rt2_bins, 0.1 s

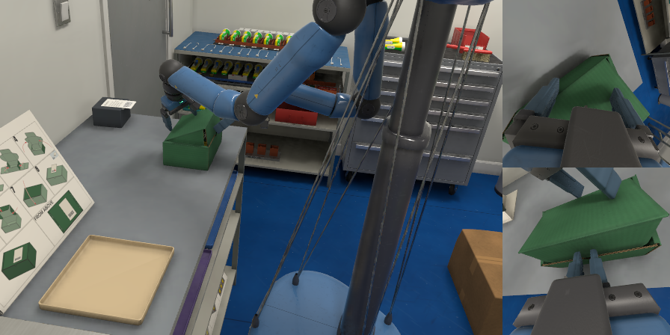R 469 -59 105, 65 33 -69, 25 -94 -21, 16. L 610 -54 111, 11 -46 -88, -49 -80 36, 94. Base. Camera -105 1257 744, 28 -83 -48, -93 -36 7

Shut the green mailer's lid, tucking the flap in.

0 124 121 132 128 128 128 210 127 128 127 130 115 127 0 128 128 128
